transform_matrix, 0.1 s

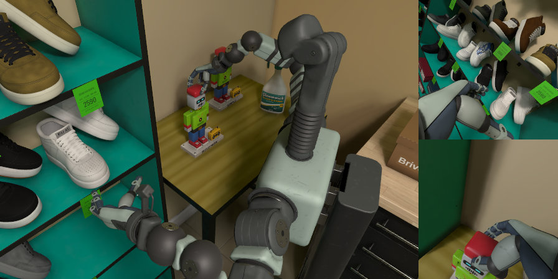R 497 -318 287, 16 47 -87, 95 -32 0, 44, tips 13 12 105, 20 68 105, 6 68 105, -9 36 47. L 375 303 436, 55 -82 -12, -77 -56 30, 81, tips 13 10 103, 18 -89 104, 3 -89 105, -11 -90 102. Base. Camera 8 647 986, 31 -68 -66, -91 -42 1
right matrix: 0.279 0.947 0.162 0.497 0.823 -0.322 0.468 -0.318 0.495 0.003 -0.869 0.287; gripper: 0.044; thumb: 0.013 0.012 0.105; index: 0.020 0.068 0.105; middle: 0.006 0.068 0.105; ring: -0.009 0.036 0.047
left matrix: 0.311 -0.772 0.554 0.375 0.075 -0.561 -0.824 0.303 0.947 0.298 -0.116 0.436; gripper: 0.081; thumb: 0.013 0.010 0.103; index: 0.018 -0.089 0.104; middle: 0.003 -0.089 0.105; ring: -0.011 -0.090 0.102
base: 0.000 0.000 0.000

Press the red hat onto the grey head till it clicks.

right matrix: 0.278 0.947 0.162 0.497 0.823 -0.322 0.469 -0.318 0.496 0.003 -0.869 0.283; gripper: 0.029; thumb: 0.017 0.053 0.089; index: 0.018 0.045 0.100; middle: 0.004 0.046 0.098; ring: -0.009 0.035 0.047
left matrix: 0.310 -0.772 0.554 0.375 0.075 -0.561 -0.824 0.303 0.948 0.297 -0.116 0.436
